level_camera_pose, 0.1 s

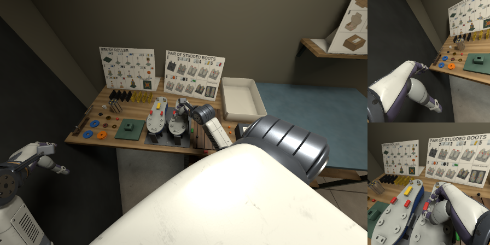R -47 527 446, -68 73 8, 11 -1 99, 11, tips 15 30 124, 15 65 125, 6 45 63, -10 42 56, -22 42 51. L -437 419 146, -5 98 20, 69 18 -70, 96, tips 15 12 123, 21 -106 124, 4 -106 125, -13 -107 122, -28 -104 102. Base. Head -40 54. Camera 672, 0 81 58, 100 0 0
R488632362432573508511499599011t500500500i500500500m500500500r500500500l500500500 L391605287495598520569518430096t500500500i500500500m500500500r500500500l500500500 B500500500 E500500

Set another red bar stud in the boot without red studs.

R489633362434575509512498599000t501512496i502487497m500499500r500499501
